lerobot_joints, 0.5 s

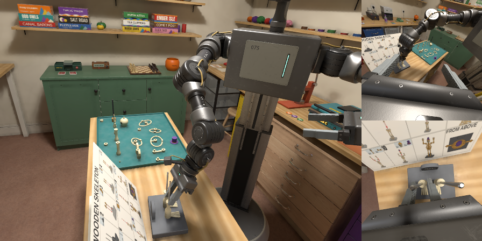R joints 81 0 -125 55 -62 -16 14, 662 -170 118, 34 -31 -88, -68 -73 0, 28. L joints 85 56 -85 97 -32 52 -116, 526 183 467, -13 -95 -27, -99 13 0, 110. Torso joints 875. Base. Camera 1179 77 726, -81 -36 -45, -44 89 8
{"right_j1.pos": 80.5, "right_j2.pos": -0.4, "right_j3.pos": -124.6, "right_j4.pos": 54.6, "right_j5.pos": -62.4, "right_j6.pos": -16.1, "right_j7.pos": 14.5, "right_grip.pos": 26, "left_j1.pos": 84.6, "left_j2.pos": 55.7, "left_j3.pos": -84.6, "left_j4.pos": 96.9, "left_j5.pos": -32.0, "left_j6.pos": 51.9, "left_j7.pos": -116.5, "left_grip.pos": 100, "t1.pos": 874.8, "forward.pos": 0.0, "left.pos": 0.0, "turn_left.pos": 0.0}

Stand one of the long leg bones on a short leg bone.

{"right_j1.pos": 92.5, "right_j2.pos": 7.3, "right_j3.pos": -119.9, "right_j4.pos": 74.0, "right_j5.pos": -71.1, "right_j6.pos": -16.0, "right_j7.pos": 20.5, "right_grip.pos": 32, "left_j1.pos": 84.6, "left_j2.pos": 55.6, "left_j3.pos": -84.6, "left_j4.pos": 96.9, "left_j5.pos": -32.0, "left_j6.pos": 51.7, "left_j7.pos": -116.5, "left_grip.pos": 100, "t1.pos": 875.8, "forward.pos": 0.0, "left.pos": -0.1, "turn_left.pos": 0.0}
